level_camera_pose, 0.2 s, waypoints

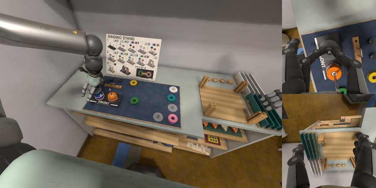R 577 355 232, 0 100 0, -98 0 20, 126, tips 0 -75 145, 23 74 147, 0 74 147, -23 74 147. L -279 486 451, -30 94 16, 47 0 88, 12, tips 0 16 145, 23 -79 145, 0 -14 146, -23 -89 140. Base. Head 12 50. Camera 595, 0 77 64, 100 0 0
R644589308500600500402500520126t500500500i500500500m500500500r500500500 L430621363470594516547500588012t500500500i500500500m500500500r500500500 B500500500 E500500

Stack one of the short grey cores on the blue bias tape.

L430625363470594516547500588000t500489496i500499500m500515494r500499500
